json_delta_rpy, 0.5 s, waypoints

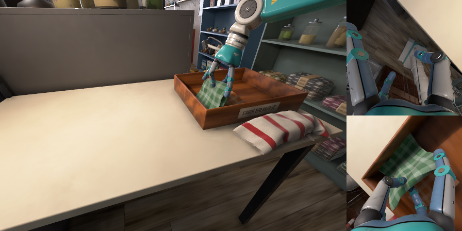R 463 -407 97, 9 33 -94, -25 -91 -34, 0, tips 0 -2 120, 76 0 122, 0 11 120, -76 0 122. L 323 364 160, 1 -1 -100, 95 -32 1, 58, tips 0 35 123, 97 0 108, 0 -36 123, -96 0 108. Base. Head -31 35. Camera 151 -46 289, 69 -43 -58, -52 -85 0

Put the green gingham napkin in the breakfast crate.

{"right": {"position": {"x": -4.2, "y": -13.2, "z": -7.6}, "rotation": {"roll": -0.3, "pitch": 0.2, "yaw": 0.0}, "thumb": {"thumb_x": 0.0, "thumb_y": 9.0, "thumb_z": -5.1}, "index": {"index_x": -0.3, "index_y": 0.0, "index_z": 0.2}, "middle": {"middle_x": 0.0, "middle_y": -11.9, "middle_z": -6.9}, "ring": {"ring_x": 0.3, "ring_y": 0.0, "ring_z": 0.2}}, "left": {"position": {"x": -0.2, "y": 0.8, "z": -0.2}, "thumb": {"thumb_x": 0.0, "thumb_y": -0.2, "thumb_z": 0.4}, "index": {"index_x": -0.8, "index_y": 0.0, "index_z": 0.4}, "middle": {"middle_x": 0.0, "middle_y": 0.2, "middle_z": -0.1}, "ring": {"ring_x": 0.8, "ring_y": 0.0, "ring_z": 0.4}}}
